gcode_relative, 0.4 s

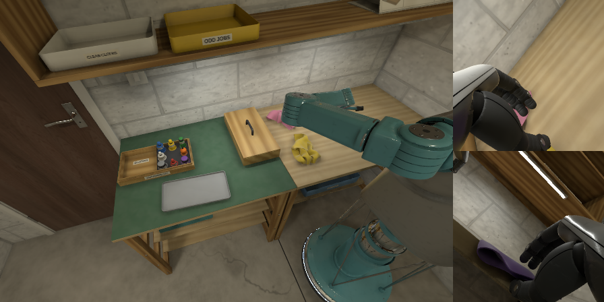R 260 -268 804, 91 0 -41, 41 0 91, 27, tips 15 27 124, 21 69 125, 4 70 125. L 509 50 932, 1 0 -100, -97 25 -1, 39, tips 15 -20 124, 21 -74 126, 4 -74 126. Base. Camera -122 687 1609, 65 -14 -75, -28 -96 -6

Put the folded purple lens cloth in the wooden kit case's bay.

T1 G91 G1 X-2.4 Y0.1 Z6.7 A0.0 B0.0 C0.0 S15.1
T1 M100 (thumb) -0.2 1.4 1.4
T1 M100 (index) 0.0 -2.9 0.6
T1 M100 (middle) 0.0 -4.7 0.3
